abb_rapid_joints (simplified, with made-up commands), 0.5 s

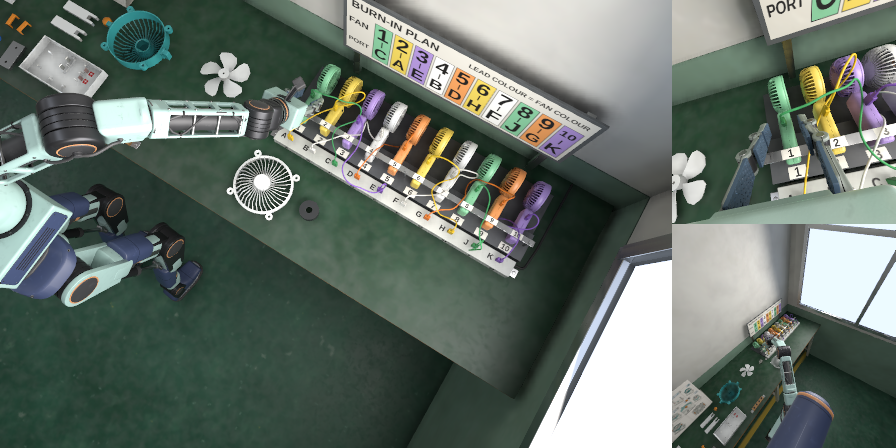R joints 47 62 8 68 48 29 -83, 676 -414 101, 65 1 -76, 1 -100 -1, 49. Torso joints 371. Base. Camera 238 -797 1232, 16 12 -98, 53 -85 -1
MoveAbsJ [46.5,61.5,8.1,68.3,48.1,28.6,-83.4], v10, fine, tool0;
g_MoveTo 49.2;
Set_torso [371.4];
Set_base [0.0,0.0,0.0];

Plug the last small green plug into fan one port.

MoveAbsJ [47.7,51.2,6.1,76.3,48.9,32.0,-83.0], v150, fine, tool0;
Set_base [0.0,-0.1,0.0];
